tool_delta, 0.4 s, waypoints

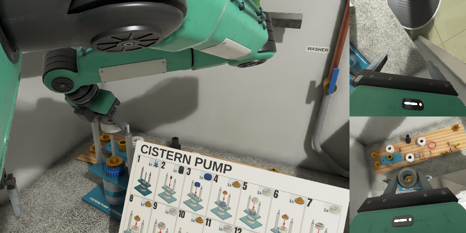R -157 354 654, 28 82 50, 88 -1 -48, 56. L -386 460 440, 0 100 0, -93 0 -36, 110. Base. Camera 1402, 0 46 89, 100 0 0

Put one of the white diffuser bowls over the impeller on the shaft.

R459495553501500500490 L500500500 B500500500
